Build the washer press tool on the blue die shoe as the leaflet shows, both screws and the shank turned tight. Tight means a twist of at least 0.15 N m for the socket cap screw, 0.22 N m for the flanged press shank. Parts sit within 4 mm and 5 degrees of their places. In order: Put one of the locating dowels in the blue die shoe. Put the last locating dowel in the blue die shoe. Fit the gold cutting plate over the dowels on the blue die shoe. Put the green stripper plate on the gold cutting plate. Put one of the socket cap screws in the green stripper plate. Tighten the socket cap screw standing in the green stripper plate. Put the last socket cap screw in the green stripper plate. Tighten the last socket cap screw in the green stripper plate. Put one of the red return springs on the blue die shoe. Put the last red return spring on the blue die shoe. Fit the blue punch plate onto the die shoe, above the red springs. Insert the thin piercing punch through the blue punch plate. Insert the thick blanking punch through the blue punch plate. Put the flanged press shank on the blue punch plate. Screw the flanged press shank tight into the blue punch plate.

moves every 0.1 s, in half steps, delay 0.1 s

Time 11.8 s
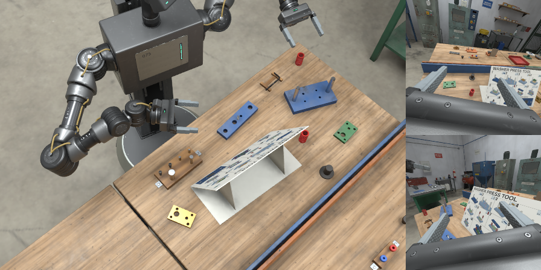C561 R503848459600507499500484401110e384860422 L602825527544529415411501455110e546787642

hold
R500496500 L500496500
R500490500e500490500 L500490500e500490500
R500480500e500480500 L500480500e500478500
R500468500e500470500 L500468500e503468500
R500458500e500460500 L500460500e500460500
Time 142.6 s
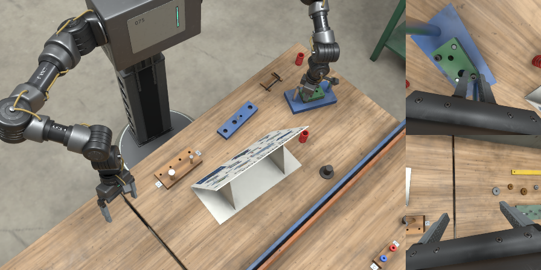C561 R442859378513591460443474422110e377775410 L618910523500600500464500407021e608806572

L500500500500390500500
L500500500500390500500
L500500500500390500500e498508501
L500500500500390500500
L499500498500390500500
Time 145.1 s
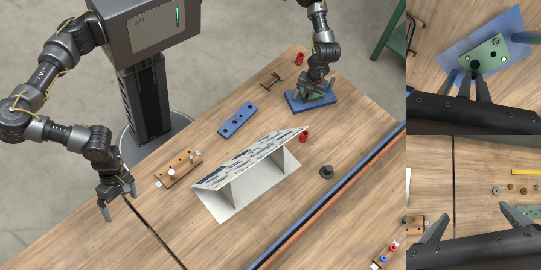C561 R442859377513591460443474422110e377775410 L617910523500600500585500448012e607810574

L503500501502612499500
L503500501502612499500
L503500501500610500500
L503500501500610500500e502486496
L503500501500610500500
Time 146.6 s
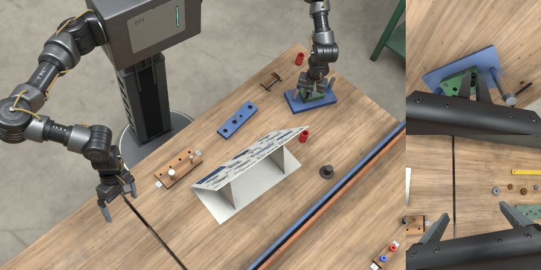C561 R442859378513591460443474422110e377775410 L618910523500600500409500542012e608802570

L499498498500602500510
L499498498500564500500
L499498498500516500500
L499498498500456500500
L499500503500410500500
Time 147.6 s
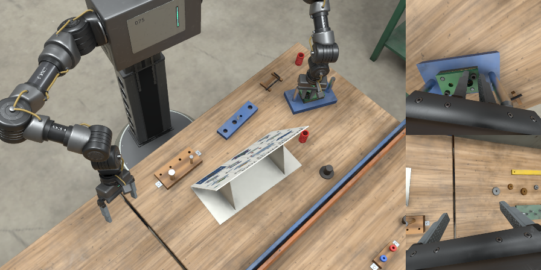C561 R442859378513591460443474422110e377775410 L618910523500600500400500496022e608803570

L500500500500384500500
L500500500500384500500
L500500500500384500500
L501500502500386500500
L500500500499386498500
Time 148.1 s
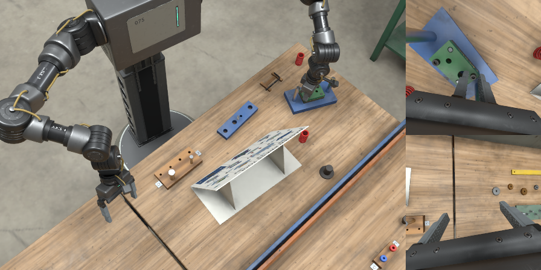C561 R442859378513591460443474422110e377775410 L618910523500600500453500411022e608806572

L498500501500386500500e499506503
L498500501500384500500
L502498499500386500500
L500500500500386500500
L500500500500384500500
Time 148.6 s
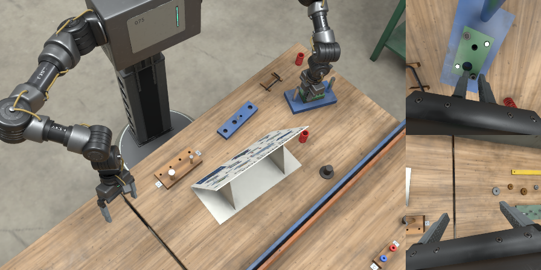C561 R442859377513591460443474422110e377775410 L618910523500600500553500415022e607808574

L498500501500384500500
L500500500500384500500e499504503
L500500500500392500478
L499498498500432500500
hold
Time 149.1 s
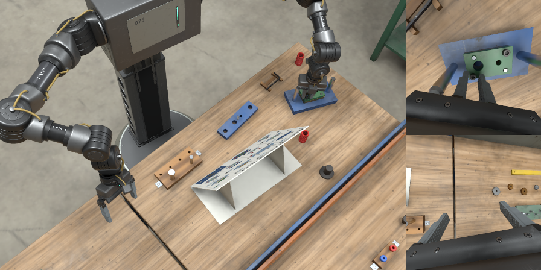C561 R442859378513591460443474422110e377775410 L618910523500600500600500498015e607811575

hold
hold
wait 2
L500500500500546500500
L500500500500594500500
L500500500500614500500
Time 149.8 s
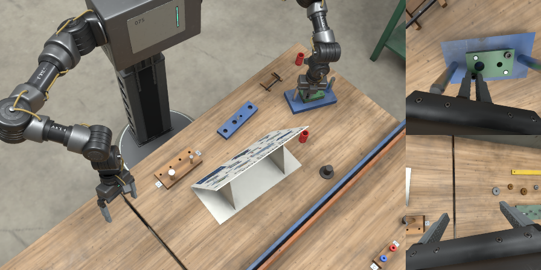C561 R442859378513591460443474422110e377775410 L617910523500600500600500490011e607811575

L500500500500614500500
L500500500500614500500e503486494
L500500500500616500500
L502500499500616500500
L502500499500614500500
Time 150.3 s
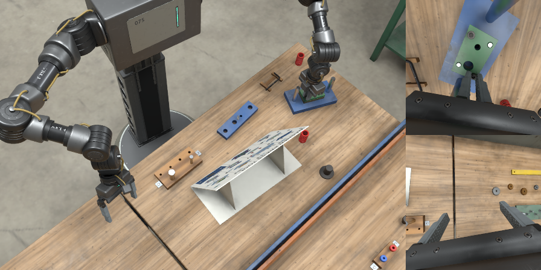C561 R442859378513591460443474422110e377775410 L617910523500600500542500409011e607808573

L502500499500614500500
L502500499500614500500e502484492
L502500499499616498500
L502500499499616498500
L502500499500614500500
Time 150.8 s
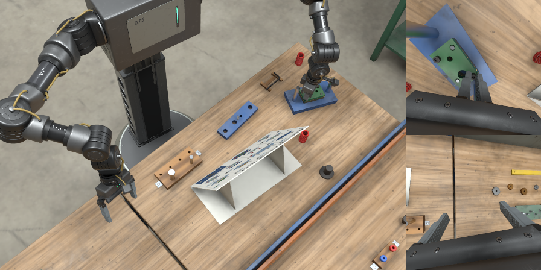C561 R442859378513591460443474422110e377775410 L617910523500600500442500419011e608805572

L500500500500614500500
L500500500500614500500e502486492
L500500500500614500500
L500498500500616500500
L500498500500616500500
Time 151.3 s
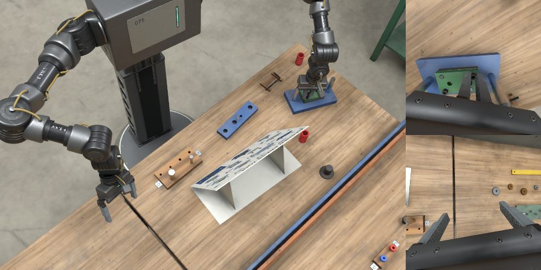C561 R442859378513591460443474422110e377775410 L618910523500600500400500509011e608802570

L500498500500616500500e501482490
L500498500500608500510
L500498500500566500500
L500498500500516500500
L501500502500456500500
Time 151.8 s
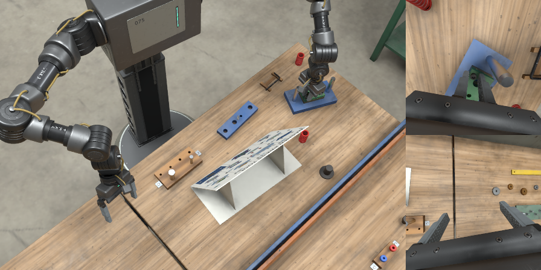C561 R442859378513591460443474422110e377775410 L618910523500600500446500584021e608799568

L501502502500410500500
L500500500500388500500
L500500500500386500500
L500500500500386500500e499508503
L498500501500386500500
